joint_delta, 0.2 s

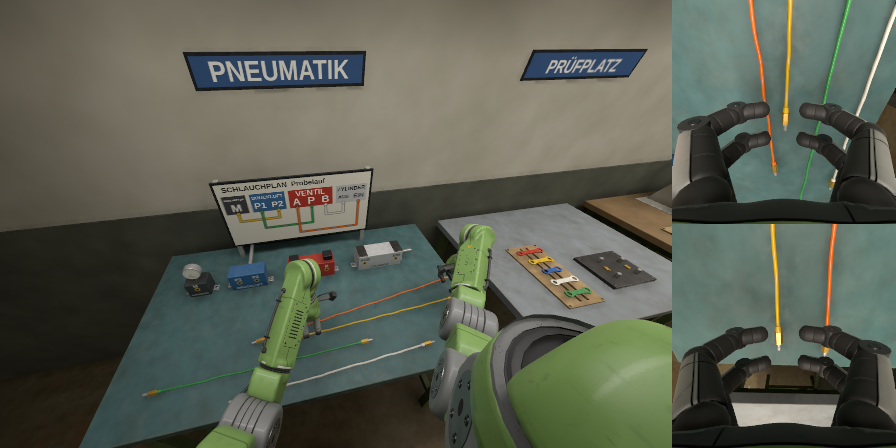R joints 49 29 28 43 137 123 93, 443 -610 75, 0 0 -100, 100 -9 0, 30, tips 18 -23 131, 18 23 131, -18 23 131, -18 -23 131. L joints -34 29 -1 85 121 147 150, 485 -74 74, 0 -1 -100, -100 9 0, 29, tips 18 22 130, 18 -22 130, -18 -22 130, -18 22 130. Torso joints 817. Base. Head -20 39. Camera 112 -30 795, 73 -26 -63, -34 -94 0

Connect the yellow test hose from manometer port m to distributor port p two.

R500507494495503495503501t500501500i500500501m500500501r500500500 L500504498495504495504501t500499500i500500500m500500500r500500500 B500500500
